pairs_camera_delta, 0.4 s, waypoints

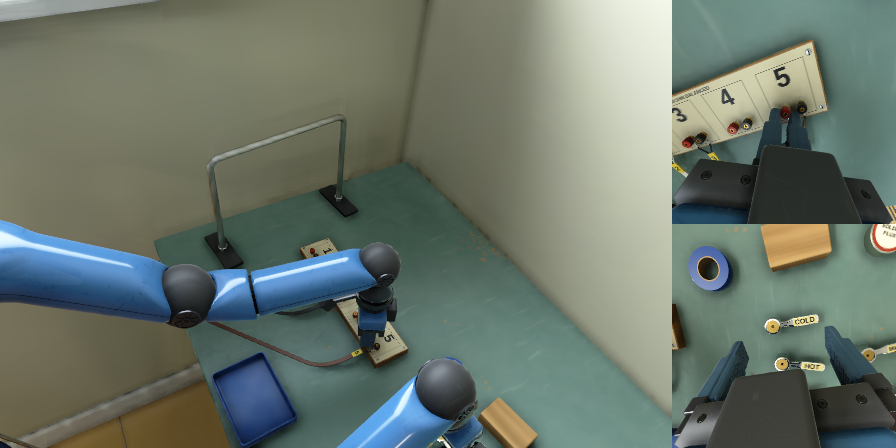R 186 340 802, 20 58 79, 57 59 -58, 94. L 63 228 990, -5 71 70, -4 70 -71, 11. Camera 888, 5 -71 -70

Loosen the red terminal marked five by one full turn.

R: position x=+0 y=+0 z=+0 | L: position x=+0 y=+0 z=+0 rotation rx=-0.2 ry=+2.6 rz=+2.5 grip=+15
